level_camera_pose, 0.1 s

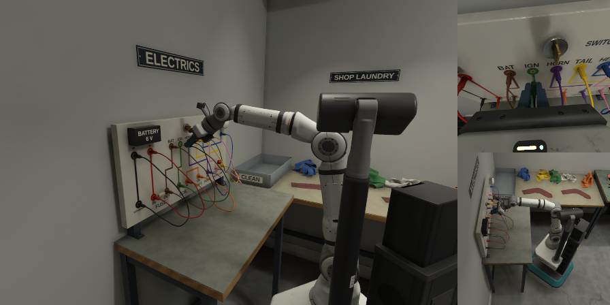R -165 186 951, -68 62 39, 49 0 87, 10. Base. Camera 492, 0 23 97, 100 0 0
R459547488432562539549500587010 B500500500

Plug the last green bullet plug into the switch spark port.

R456546489432562539549500587000
